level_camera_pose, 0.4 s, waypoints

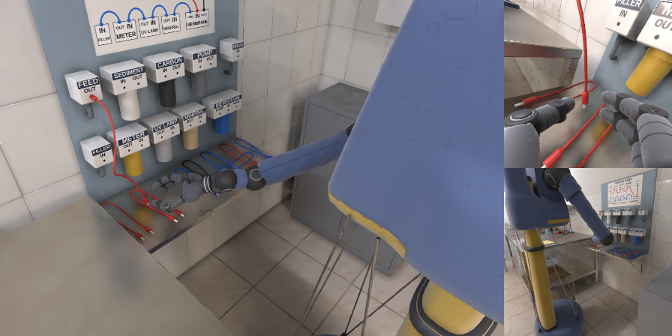R -301 790 935, -94 34 6, -4 -28 96, 41, tips 0 -32 177, 15 31 178, -15 31 178. Base. Camera 1644, 3 57 82, 100 -4 0
R425697484406534506496472596041t500500500i500500500m500500500 B500500500

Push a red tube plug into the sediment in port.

R420700483406535506496473596034t500504500i500498500m500496499
